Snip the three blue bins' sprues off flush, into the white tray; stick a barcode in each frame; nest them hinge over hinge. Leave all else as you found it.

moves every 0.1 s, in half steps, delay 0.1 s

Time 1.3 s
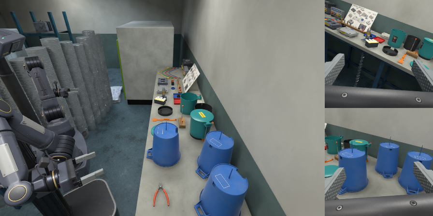C532 R442626350582507557558483420110e351577364 L322649554591507541541481411110e293576502

R501500504500498500500 L504500501500502500500
R502504514498494501500 L518504503502506499500
R507512529494488500500 L536512508504510499500
R510522549487480500500 L561522515506518498500
R514528567485474500500 L583530519506526500500
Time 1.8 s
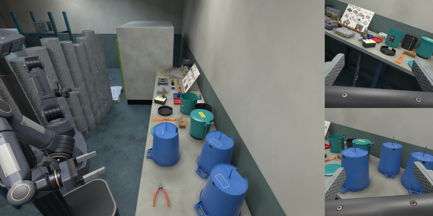C532 R443628354578509562563480425110e353577362 L327651555593506535536482408110e291578507

R515532577484470501500 L596536521508532500500
R514536581481466499500 L600538520510532497500
R512538582481466499500 L602538522508532498500
R509542585483464499500 L602534522509532502500
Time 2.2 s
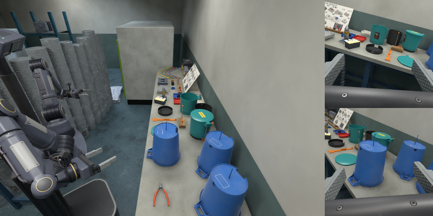C532 R445634369564516575576472441110e358577361 L345658559599503516516487402110e289585517

R502546585483466499500 L595522518512530507500
R500550585481466499500 L591508512514528512500
R496552585481466499500 L586490510518526518500
R496552585483466499500 L581478507519522521500
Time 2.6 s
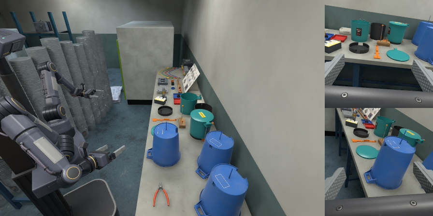C532 R446644388543527586588465467110e369576361 L367663563599507493493496400110e292592529

R494554585483466499500 L579472506520520525500
R494554585481466499500 L577470506522520525500
R494554585481466499500 L578468508522522525500
R495552581483466499500 L574470509520520525500
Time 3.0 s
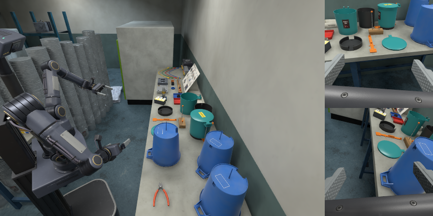C532 R445656407520539590592462496110e383574366 L385657565594526478476508403110e300589528

R493552581483466499500 L576470509520520525500
R495552581483466499500 L575470507521520523500
R495548575483468499500 L567472507519520521500
R495544566485472498500 L558474506516518520500
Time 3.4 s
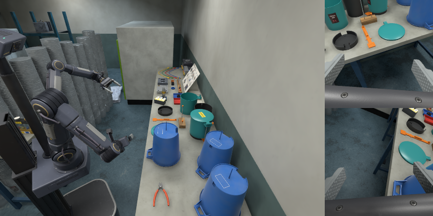C532 R444669427495552585588463528110e402576381 L403651568582549469456517412110e312590530

R495532547489480499500 L541482504513512515500
R496518528494488500500 L525488501509506508500
R497506511 L508494500
hold
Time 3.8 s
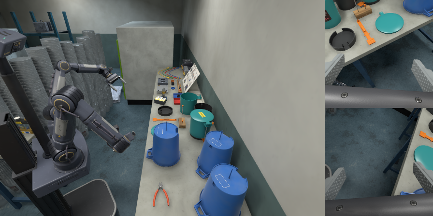C532 R443675437484558580583465543110e408577388 L412648569574559467448519417110e318591532

L498498499500500500500
hold
hold
hold
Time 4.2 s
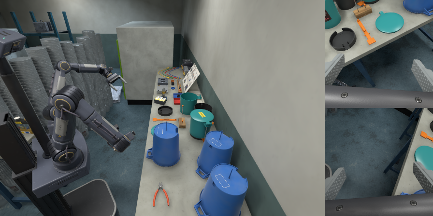C532 R443675437484558580584465542110e408577388 L412647569574559467448519417110e318591532

hold
R497498497 L497498497
R497496497
L497496497
hold
R499500498
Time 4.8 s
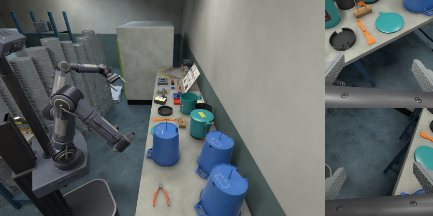C532 R443675437484558580584465542110e407577387 L411647569574559467448519417110e318591531

hold
B502499497
B505498490
B509497481
